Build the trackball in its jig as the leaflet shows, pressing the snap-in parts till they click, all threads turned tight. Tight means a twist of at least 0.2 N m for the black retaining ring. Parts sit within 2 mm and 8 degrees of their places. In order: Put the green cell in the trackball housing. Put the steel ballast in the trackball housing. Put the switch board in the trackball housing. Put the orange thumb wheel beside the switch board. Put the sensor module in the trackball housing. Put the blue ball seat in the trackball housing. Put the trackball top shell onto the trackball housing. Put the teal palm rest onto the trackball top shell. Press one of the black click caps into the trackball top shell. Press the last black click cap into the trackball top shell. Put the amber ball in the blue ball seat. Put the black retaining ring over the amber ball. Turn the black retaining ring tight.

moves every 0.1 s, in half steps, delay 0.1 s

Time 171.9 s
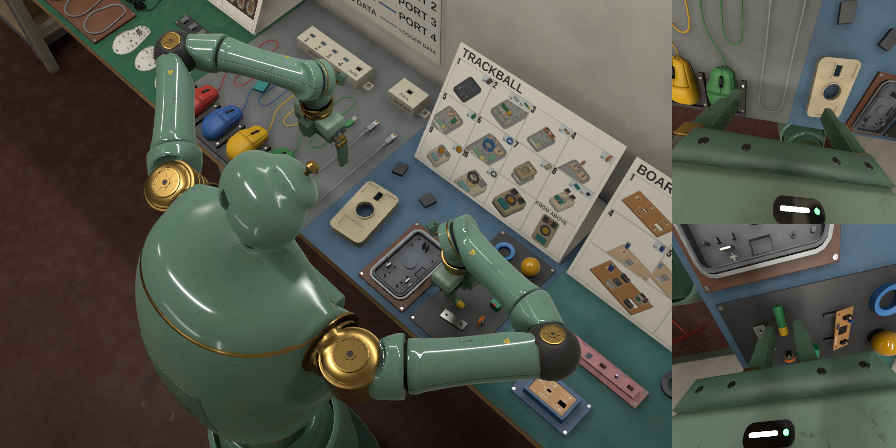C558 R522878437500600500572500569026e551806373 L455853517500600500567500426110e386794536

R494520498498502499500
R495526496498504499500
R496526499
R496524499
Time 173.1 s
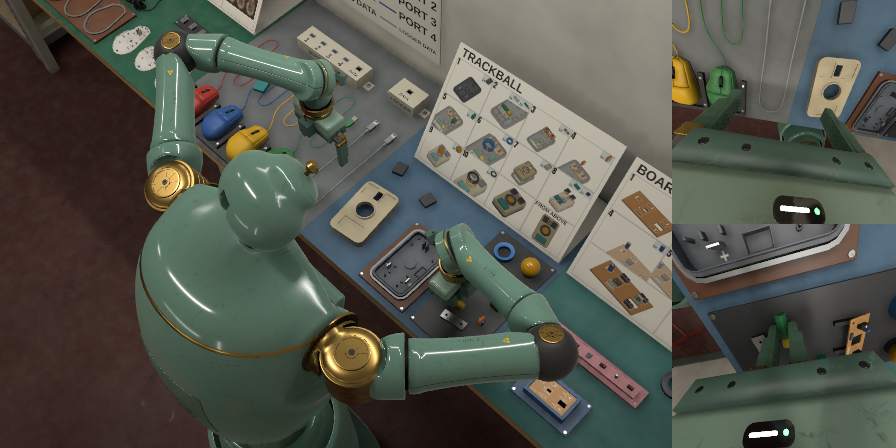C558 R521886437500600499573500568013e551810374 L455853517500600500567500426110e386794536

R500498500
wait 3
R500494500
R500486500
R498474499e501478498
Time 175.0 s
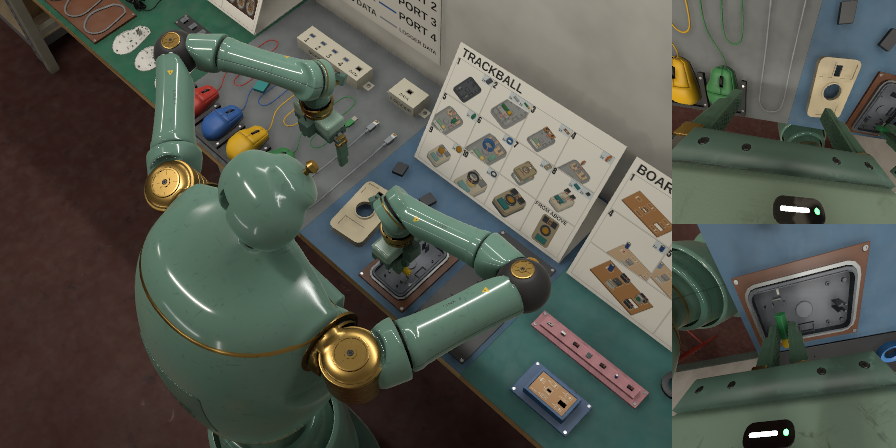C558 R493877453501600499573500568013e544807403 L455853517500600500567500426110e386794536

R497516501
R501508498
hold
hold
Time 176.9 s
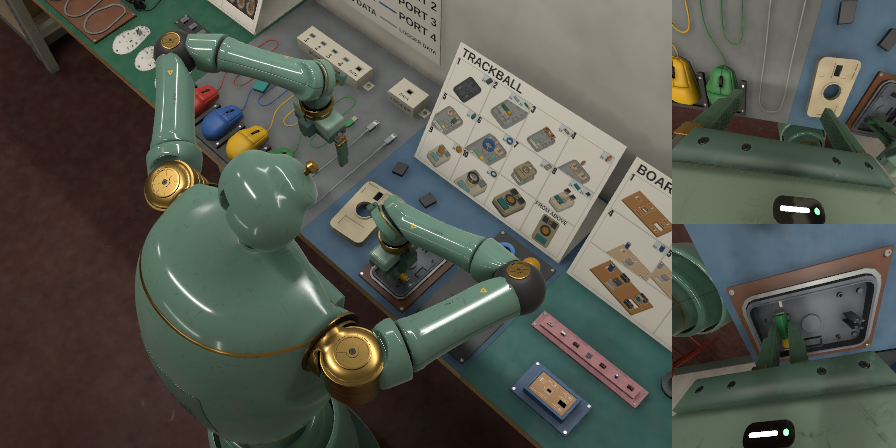C558 R492884453500600499573501568013e543812405 L455853517500600500567500426110e386794536

R499514497
hold
R499510497
R499504497
hold
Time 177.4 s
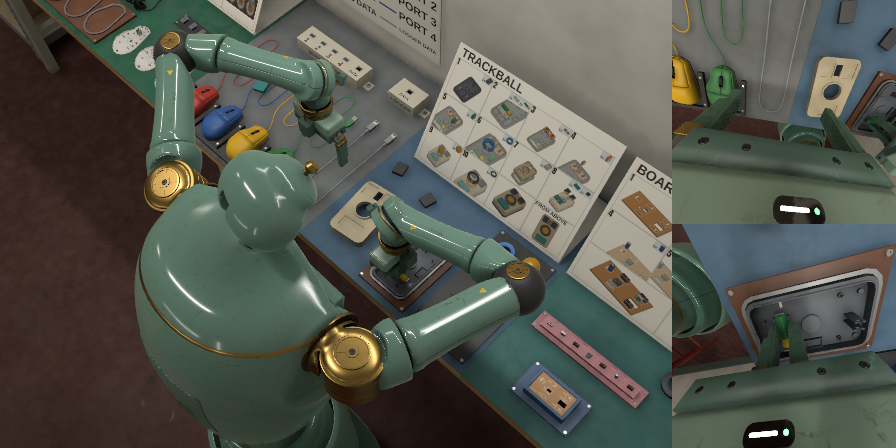C558 R492885453500600499573501568013e543813405 L455853517500600500567500426110e386794536

hold
hold
R499504497500500500510
R499504497500500500508
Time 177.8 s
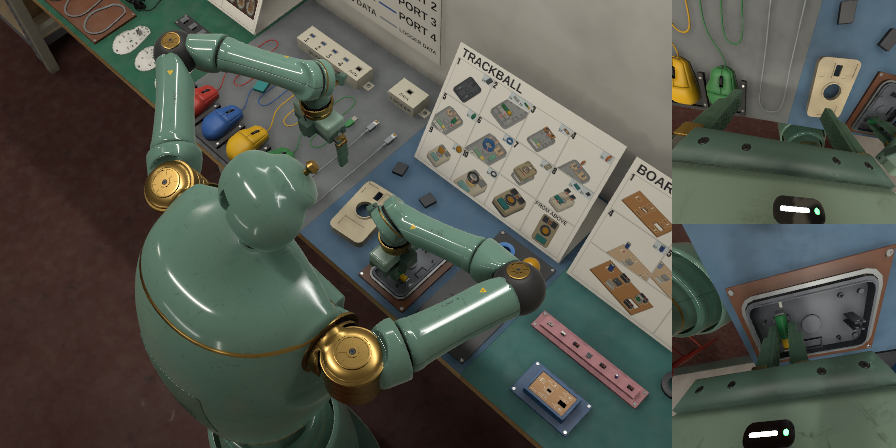C558 R492885453500600499573501568014e543813405 L455853517500600500567500426110e386794536

hold
hold
R500498500
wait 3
R500494500
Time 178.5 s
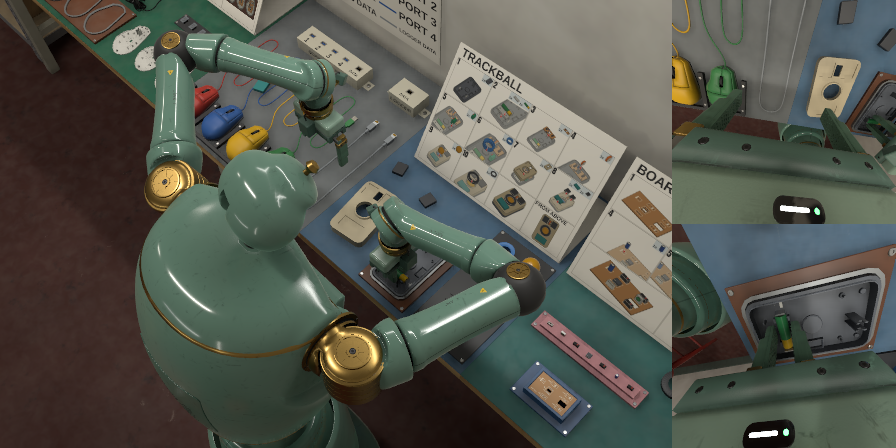C558 R492885453500600499573501568021e543813405 L455853517500600500567500426110e386794536

R500486500
R498474499
R499462497500502500500
R504454495500506500500
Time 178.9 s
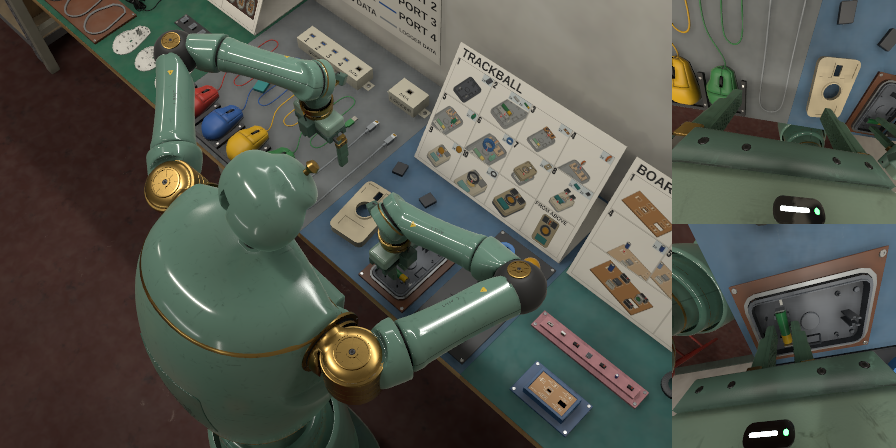C558 R492881453500600499573501568021e543811405 L455853517500600500567500426110e386794536

R510454489500516500540
R522466476500534500540
R532480465500550500540
R541492458500562500510
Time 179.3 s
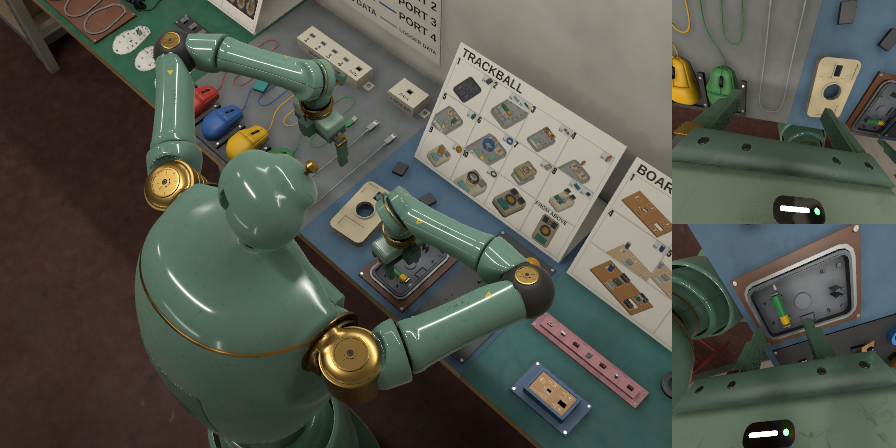C558 R496873450500600500585500553063e545807400 L455853517500600500567500426110e386794536

R547498453500570500500
R548500450500574500500
R548498450500572500500
R548500450498572499500
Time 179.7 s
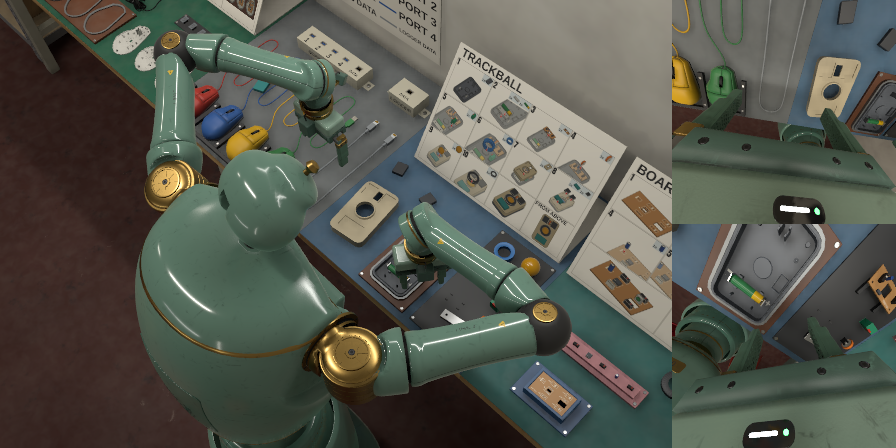C558 R506872440499600500600501503064e550809385 L455853517500600500567500426110e385794536

R548500452498574499500
R544502455500570500500
R541508458500562500500
R531516469500546500500
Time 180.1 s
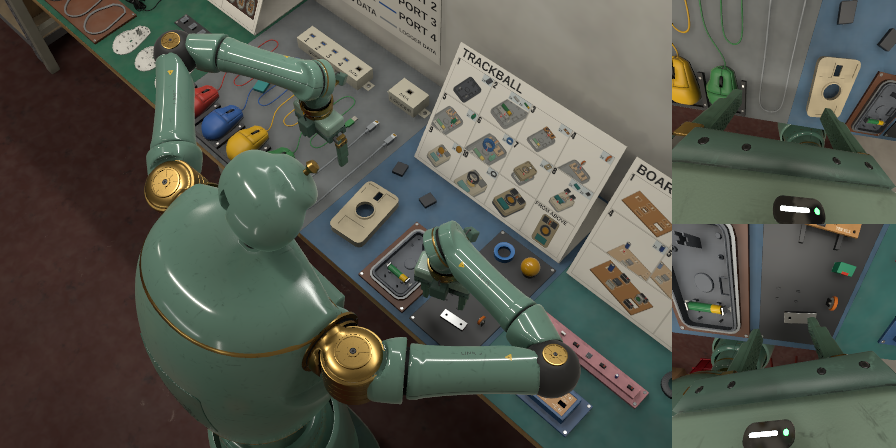C558 R516873430499600500588501452064e551811368 L455853517500600500567500426110e385794536

R518524479498530499500
R508524490498514499500
R503520497
hold
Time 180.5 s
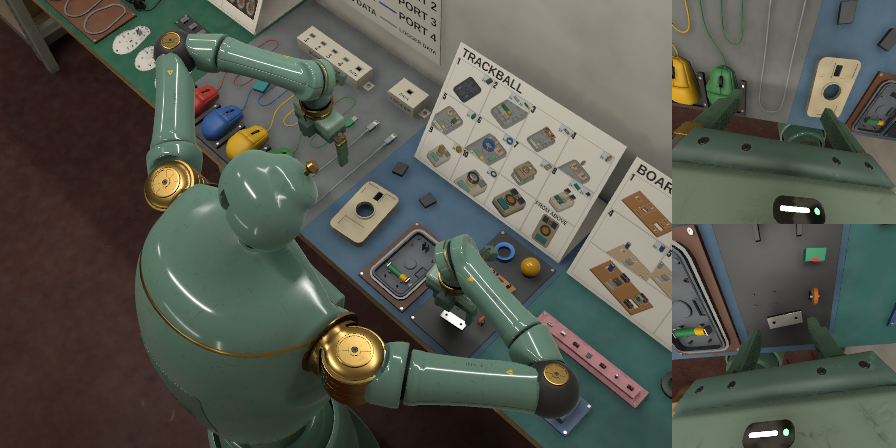C558 R520878426499600500577500436064e551814361 L455853517500600500567500426110e385794536

R498502499
hold
hold
hold
R500510500
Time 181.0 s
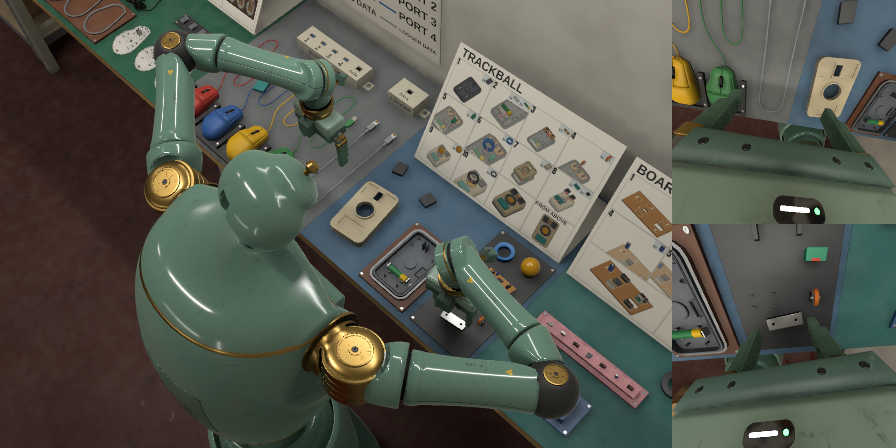C558 R520879426500600499577500436064e550815361 L455853517500600500567500426110e386794536

R500522500501502498500
R501530503
R499530502
R500524500502500501500
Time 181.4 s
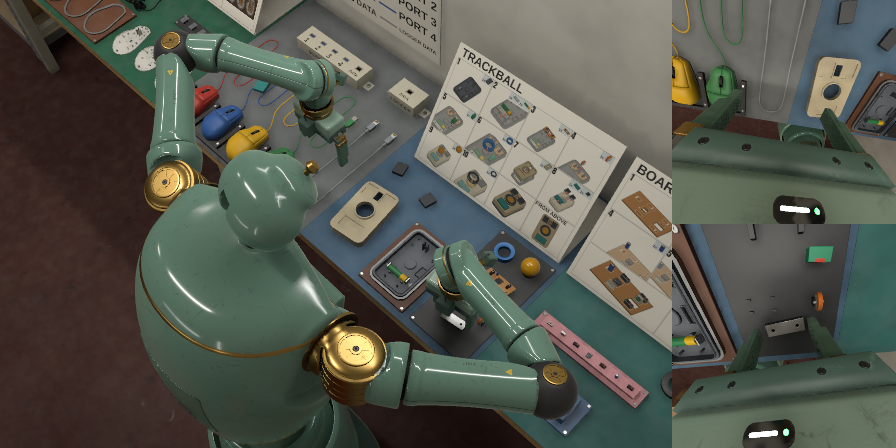C558 R520884426500600500576500435064e550817361 L455853517500600500567500426110e386794536

R500516500
hold
hold
hold
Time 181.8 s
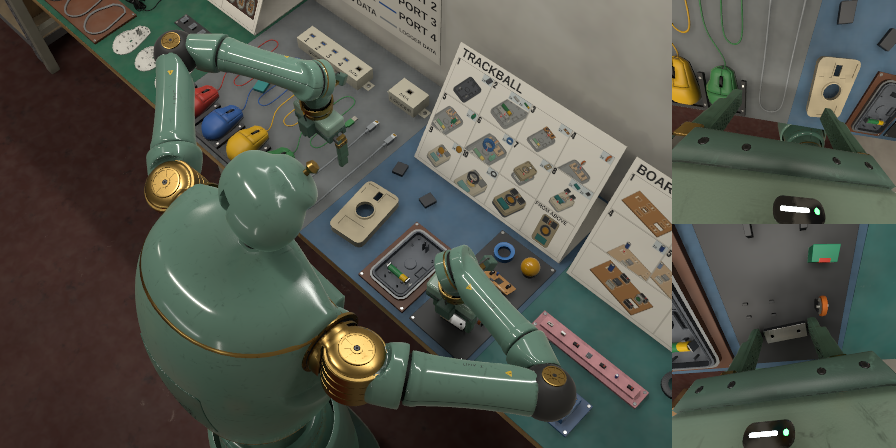C558 R520887426500600500576500435064e550819361 L455853517500600500567500426110e386794536

R501500498500500500460
R501500498500500500460
R498500499500500500460
R498500499500500500490
R498500499500500500490
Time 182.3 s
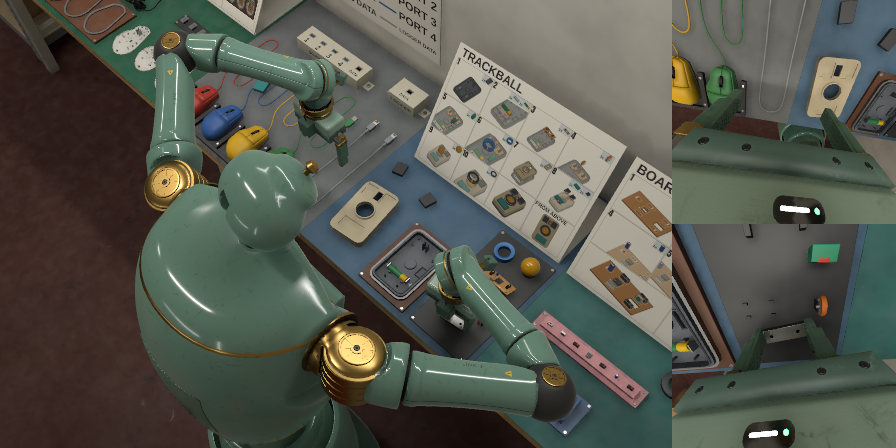C558 R520887426500600500576500435055e550819361 L455853517500600500567500426110e386794536

R500500500500500500490
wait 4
R498492499
R498484499
R500468500
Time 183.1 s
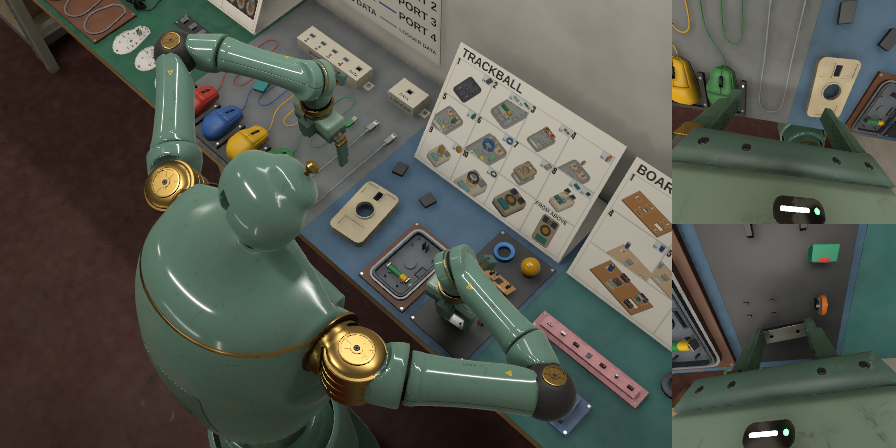C558 R520886426500600500576500435055e550819361 L455853517500600500567500426110e386794536

R498452499
R486448508
R471454521500502500500
R449470541498506499500
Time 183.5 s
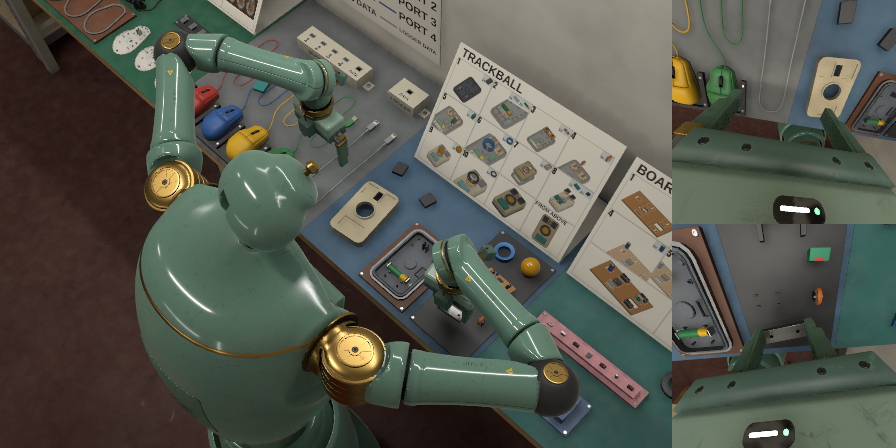C558 R518876428500600501576500435055e551815362 L455853517500600500567500426110e386794536

R428484557498510499500
R416494565500510500500
R414500566501510503500
R420504562501510503500
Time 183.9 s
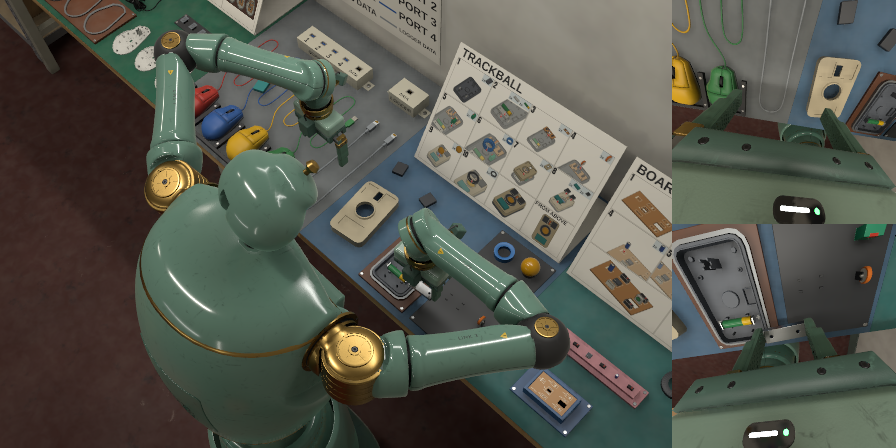C558 R503873440501600499572499430055e550816382 L455853517500600500567500426110e386794536

R431510554500508500500
R453522536500504500500
R473530520502502501500
R491528507
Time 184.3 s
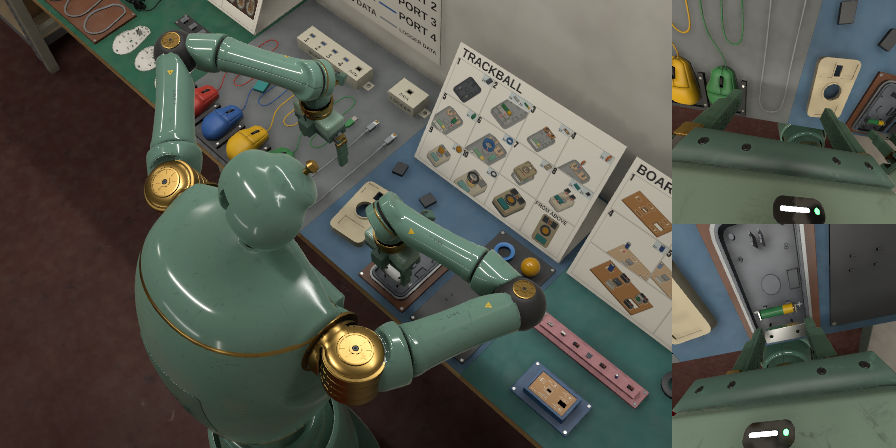C558 R490877450500600499568499427055e544820401 L455853517500600500567500426110e386794536

R497520501
R498510499
hold
hold
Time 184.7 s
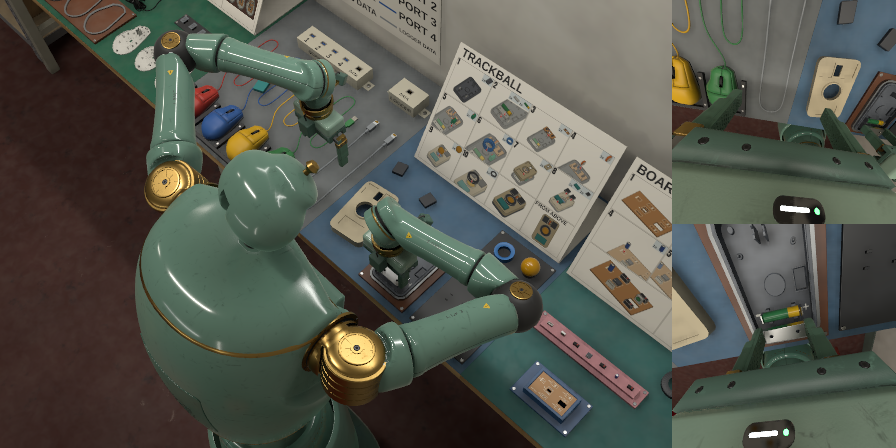C558 R489881450500600500568499427055e543824402 L455853517500600500567500426110e386794536

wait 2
R501502498499502502500
R501504498
R499508497
R499512497
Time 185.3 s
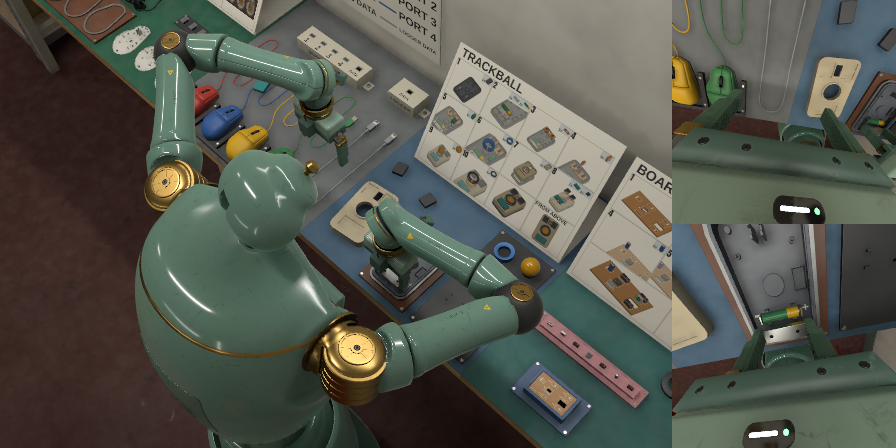C558 R489882450499600499567500426055e543824401 L455853517500600500567500426110e386794536

R498514499
R500514500
R500512500
R501508498
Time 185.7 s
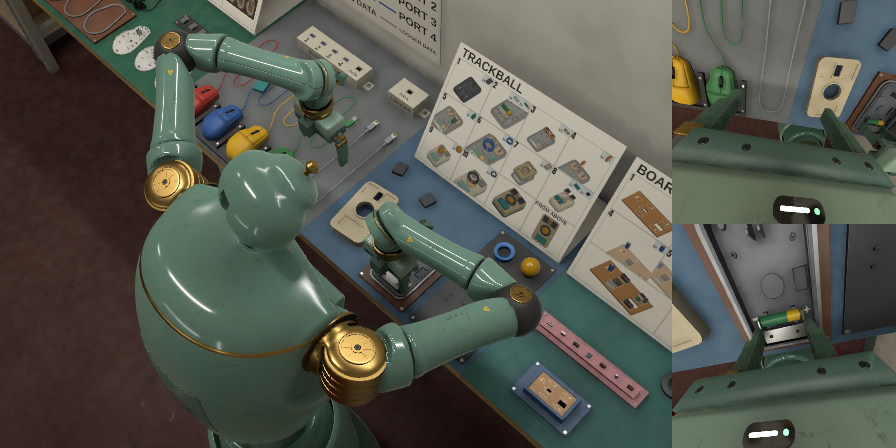C558 R489885450499600499567500426055e542826401 L455853517500600500567500426110e386794536

hold
R498500499
hold
hold
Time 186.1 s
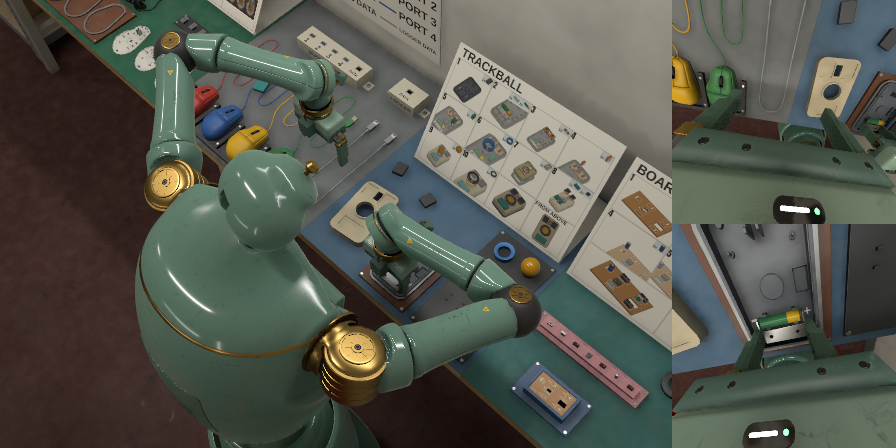C558 R489886450500600499567500426055e542827401 L455853517500600500567500426110e386794536

hold
R500500500500500500510
R500500500500500500503
hold
hold
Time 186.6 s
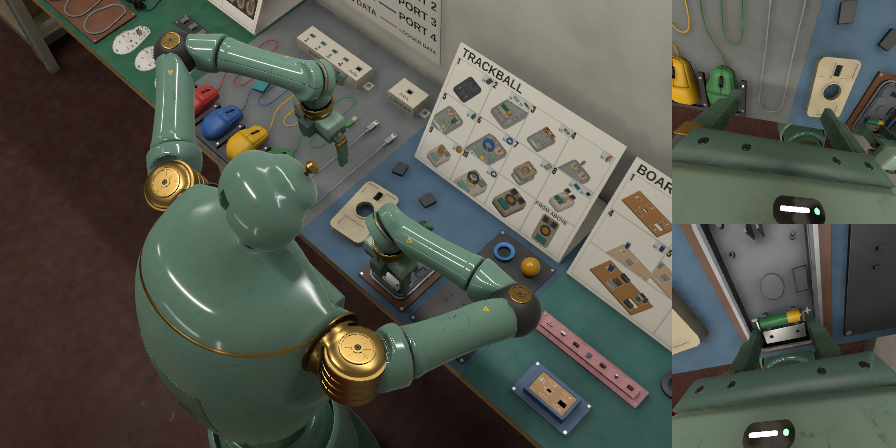C558 R489886450500600499567500426059e542827401 L455853517500600500567500426110e386794536

R499500497
hold
hold
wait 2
R500492500
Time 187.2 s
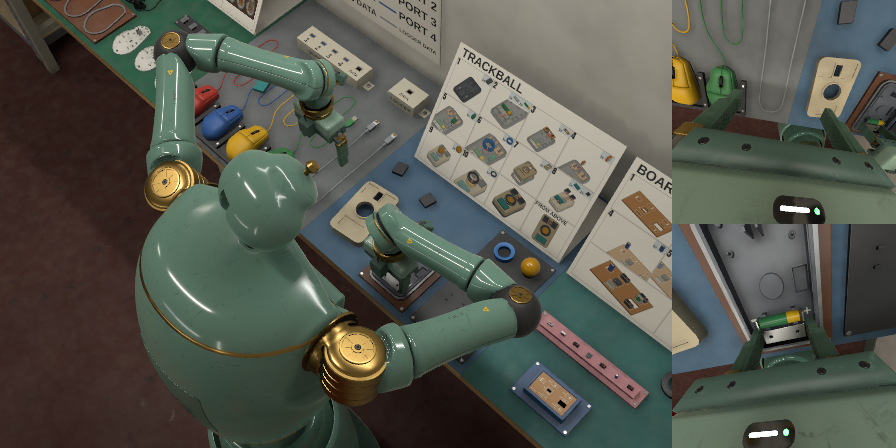C558 R489886450500600499567500426058e542827401 L455853517500600500567500426110e386794536

R500484500
R500470500
R503458499
R513452499497500501500
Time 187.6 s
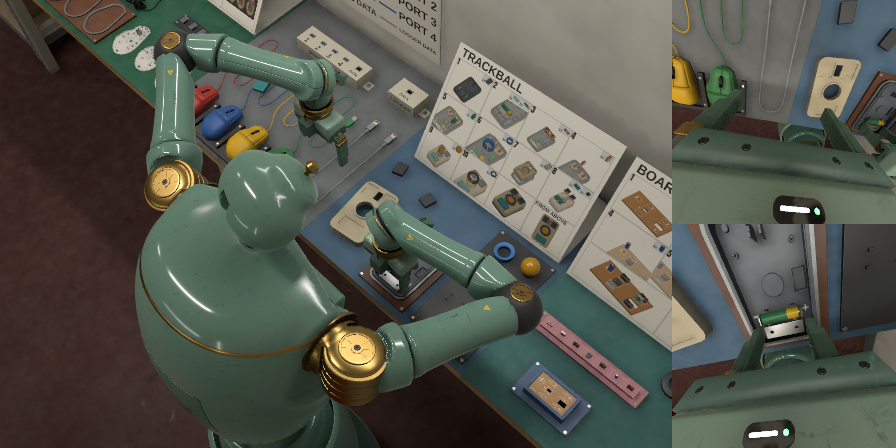C558 R489881450500600499567500426058e543825401 L455853517500600500567500426110e386794536

R533454497494500504504
R563468496490502509500
R591484495487502512500
R608494495486502514500
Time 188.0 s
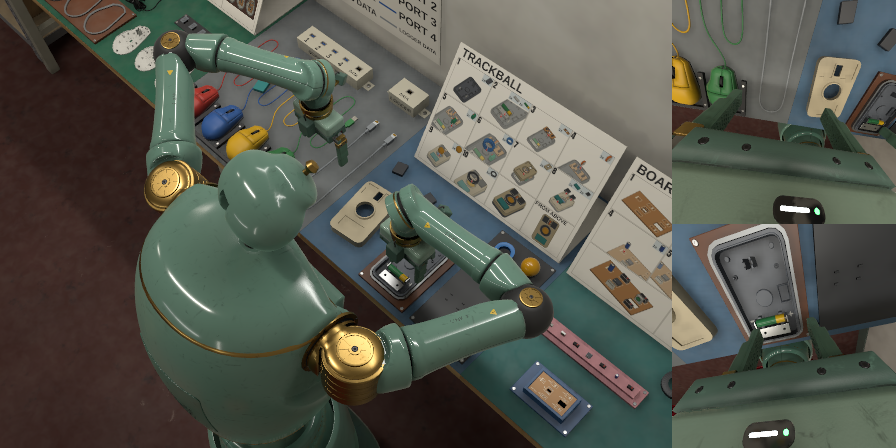C558 R499873449495600494567499426062e546818397 L455853517500600500567500426110e386794536

R617496494486504514500
R620498493484504513500
R620500493484504513500
R615502494484504513500
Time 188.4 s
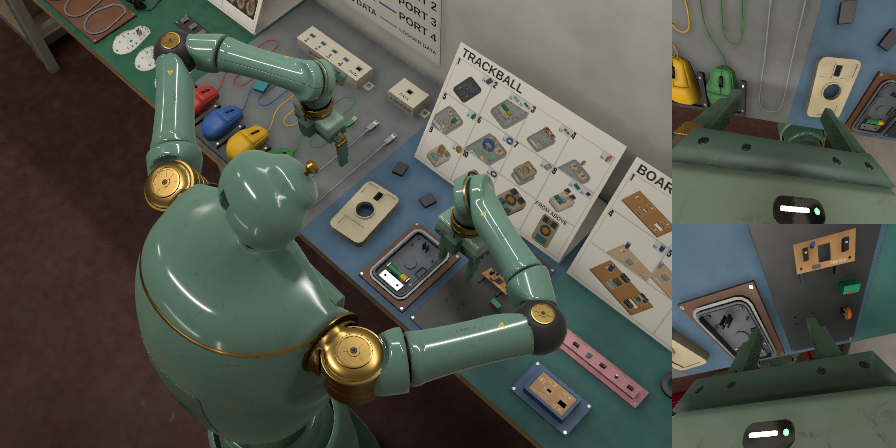C558 R525872449483597483565498424062e549814387 L455853517500600500567500426110e385794536

R608504495487502512500
R587512496490502509500
R558522498493502506500
R527526497495500502500
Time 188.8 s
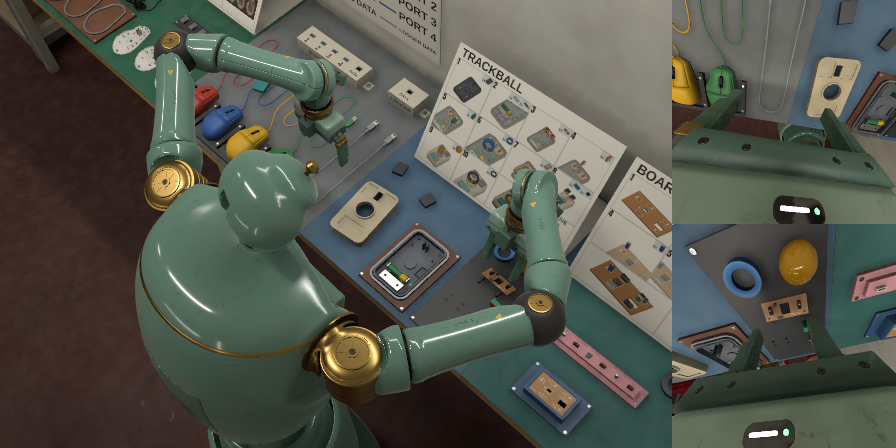C558 R546874448473593476563499423062e549811390 L455853517500600500567500426110e386794536

R507522498
R500514500
hold
hold
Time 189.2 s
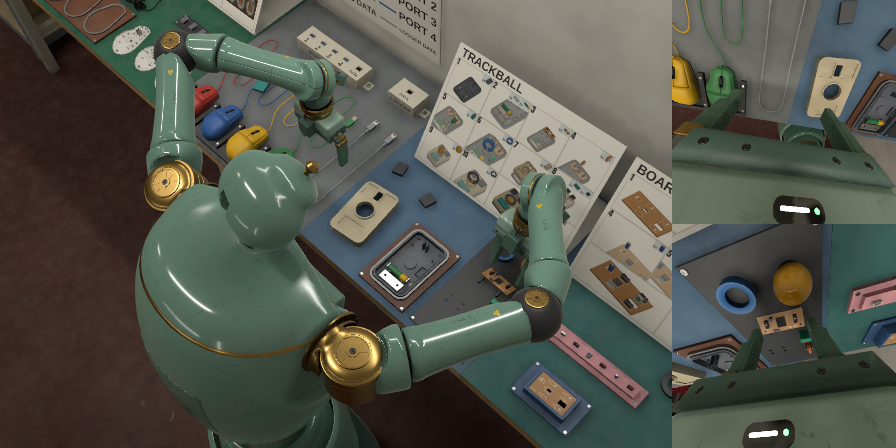C558 R548878448473593475564498423062e548812392 L455853517500600500567500426110e386794536

hold
hold
R494508500
R489516500499500502500
R490522498
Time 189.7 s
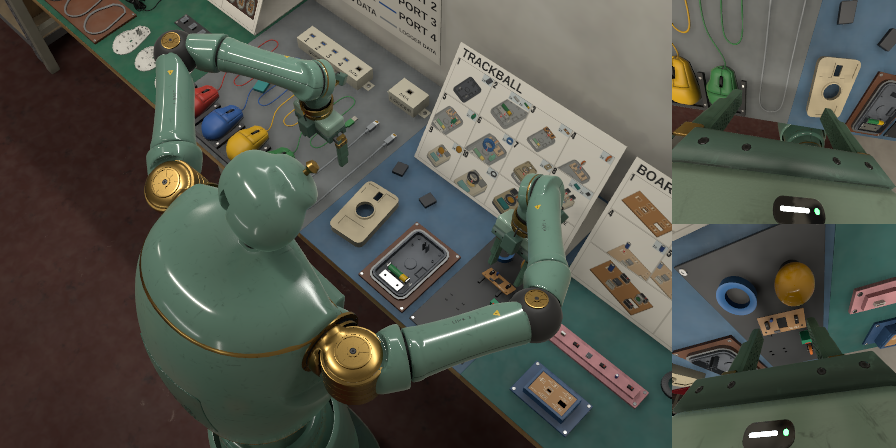C558 R547880448473593474564497423062e548813392 L455853517500600500567500426110e386794536

R491524497
R491520497
R493514495
hold
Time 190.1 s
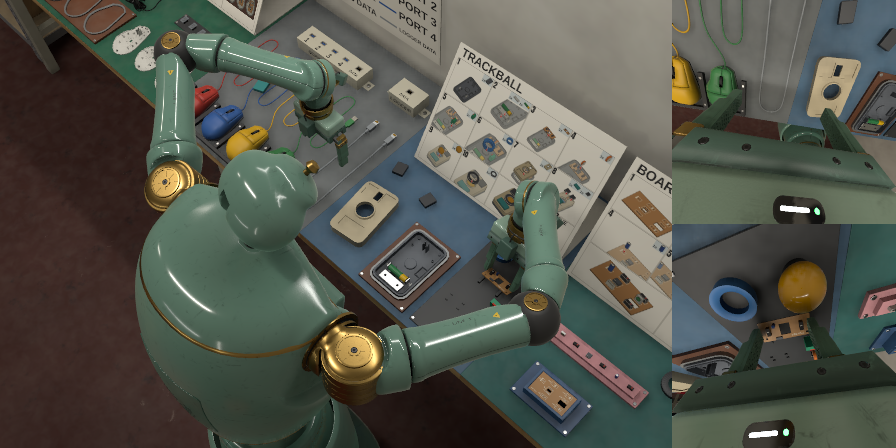C558 R545884447472592474564498423062e548816392 L455853517500600500567500426110e386794536

hold
hold
hold
R500498500500500500460
R500500500500500500460
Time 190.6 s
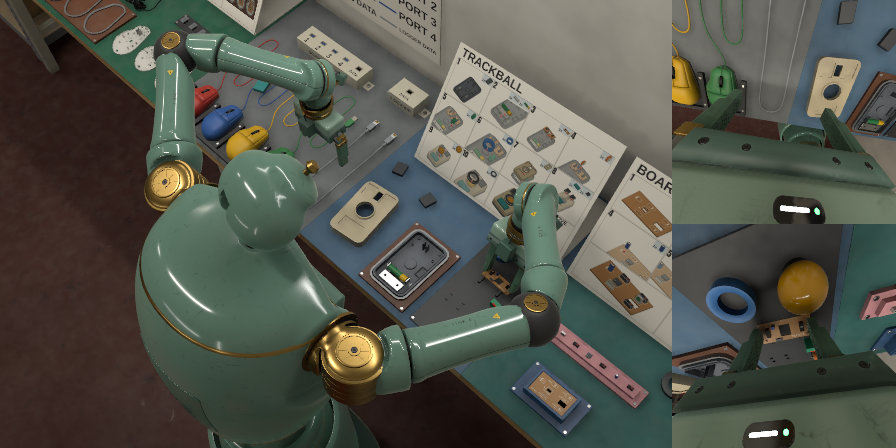C558 R545885447472592474564498423062e548817392 L455853517500600500567500426110e386794536

R498500499500500500460
R498500499500500500490
R500498500500500500490
R500498500500500500490
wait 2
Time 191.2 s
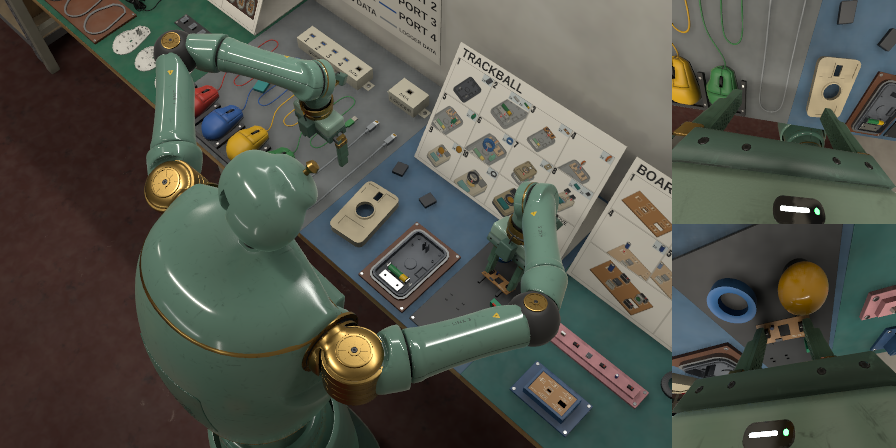C558 R545885447472592474564498423051e548816392 L455853517500600500567500426110e386794536

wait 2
R499494497
R499486497
R498470499
R496456500
R485452507503498497500
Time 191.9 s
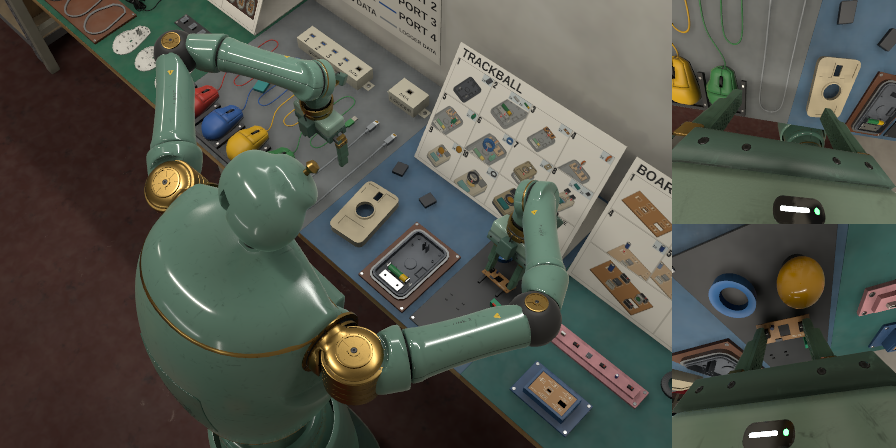C558 R545882447472593474564498423051e548815392 L455853517500600500567500426110e386794536

R470458517507498494500
R447472529510498489500
R425488541514498484500
R414496549518496481500
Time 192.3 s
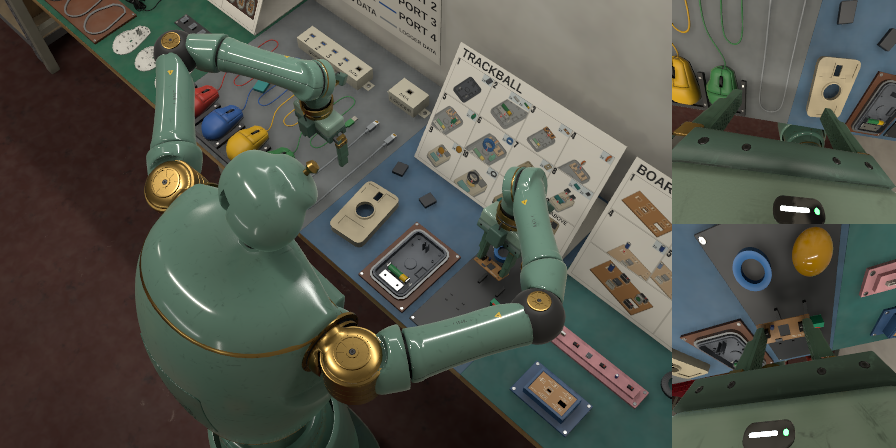C558 R539873451477595478564498424051e549811391 L455853517500600500567500426110e386794536

R411500550520496482500
R409502550520496482500
R414502547519496484500
R432508539516496487500
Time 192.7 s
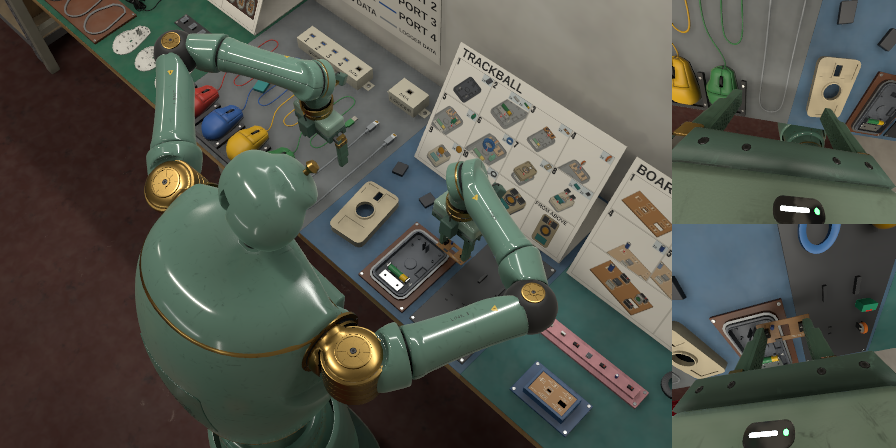C558 R520873461492599491566498425051e546813398 L455853517500600500567500426110e386794536

R451514529512498492500
R471518515506500496500
R490516505
R498508499
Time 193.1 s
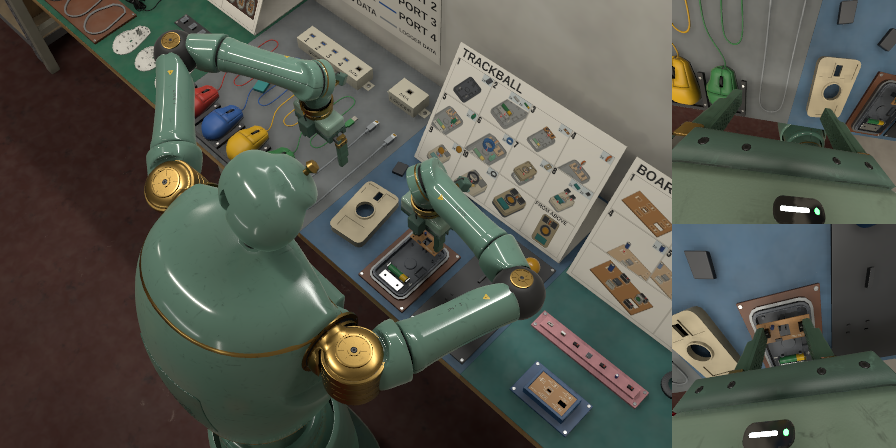C558 R509876468499600499567499426051e543816405 L455853517500600500567500426110e386794536

hold
hold
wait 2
R500502500501498498500
R497504501
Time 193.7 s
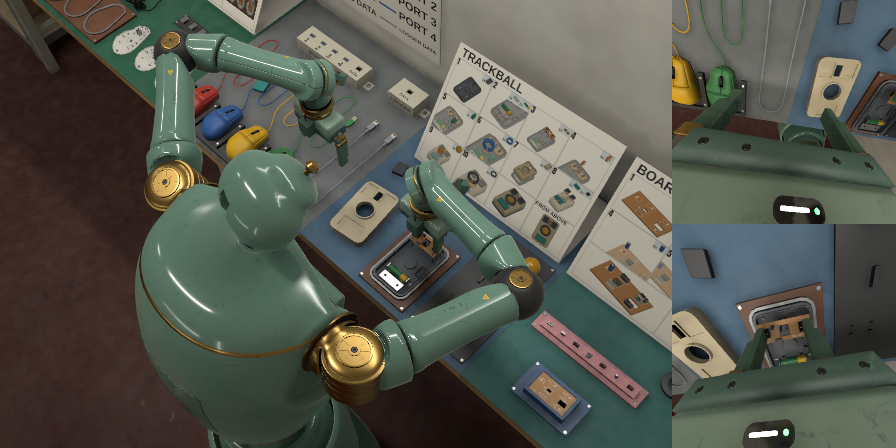C558 R508877468499600499567500426051e543817405 L455853517500600500567500426110e386794536

R497512501502500501500
R498522499
R498524499
R500520500
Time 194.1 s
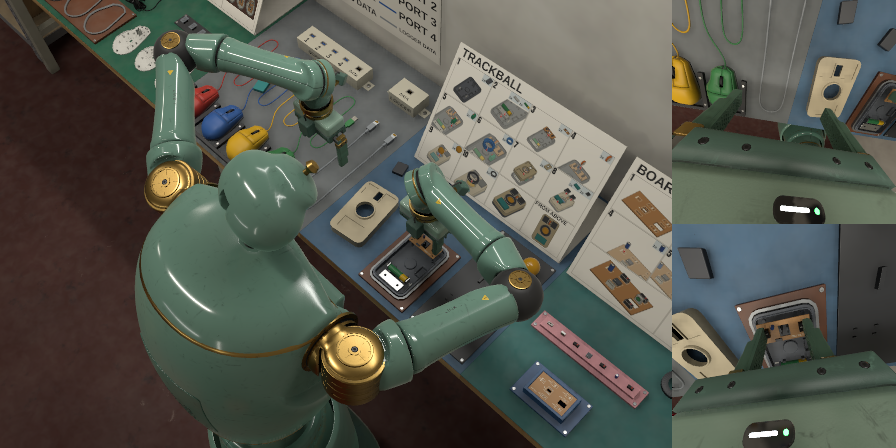C558 R508880468500600500568500426051e543819405 L455853517500600500567500426110e386794536

R500512500
R501508498
hold
R500502500
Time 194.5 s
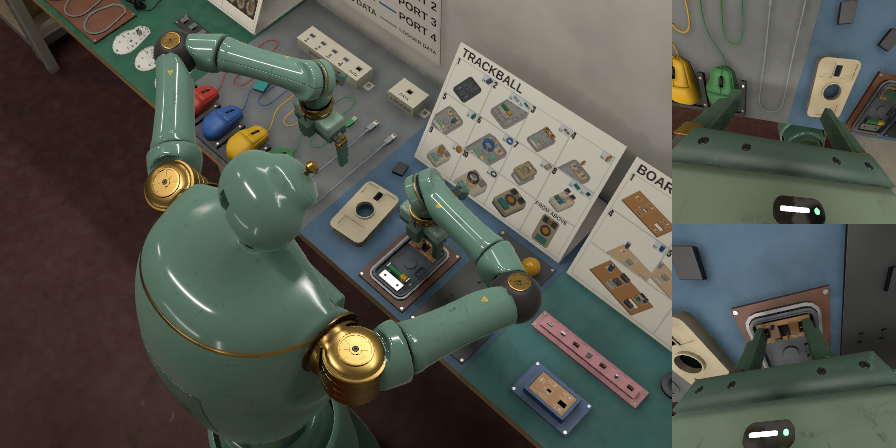C558 R508884468500600500568500427051e542820405 L455853517500600500567500426110e386794536

hold
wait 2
R498504499
R498510499
R499516497
